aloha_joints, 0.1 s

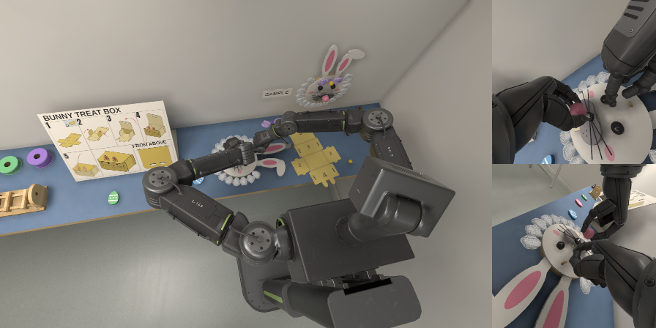R joints 86 17 -107 87 104 -36 -27, 481 77 57, -1 0 -100, 5 100 0, 0, tips 28 66 79, 24 92 102, 5 34 54, -9 31 49, -19 31 46. L joints 85 54 -105 126 38 -77 96, 477 186 84, 0 0 -100, -98 -21 0, 19, tips 14 -22 104, 20 -53 105, 5 -54 104, -9 -36 47, -18 -35 43. Torso joints 763. Base. Camera 20 296 1019, 39 -14 -91, -20 -98 7
[1.486, 0.939, -1.838, 2.201, 0.661, -1.345, 1.674, 0.24, 0.014, -0.022, 0.104, 0.020, -0.053, 0.105, 0.005, -0.054, 0.104, -0.009, -0.036, 0.047, -0.018, -0.035, 0.043, 1.492, 0.294, -1.874, 1.514, 1.808, -0.633, -0.467, 0.00, 0.028, 0.066, 0.079, 0.024, 0.092, 0.102, 0.005, 0.034, 0.054, -0.009, 0.031, 0.049, -0.019, 0.031, 0.046, 0.763, 0.000, 0.000, 0.000]

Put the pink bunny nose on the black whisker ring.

[1.504, 0.931, -1.859, 2.205, 0.660, -1.337, 1.690, 0.06, 0.016, -0.039, 0.099, 0.019, -0.045, 0.102, 0.005, -0.047, 0.101, -0.009, -0.036, 0.046, -0.018, -0.035, 0.043, 1.505, 0.292, -1.886, 1.516, 1.822, -0.624, -0.469, 0.00, 0.028, 0.065, 0.079, 0.024, 0.093, 0.102, 0.005, 0.034, 0.054, -0.009, 0.031, 0.049, -0.018, 0.031, 0.045, 0.761, 0.000, 0.000, 0.000]
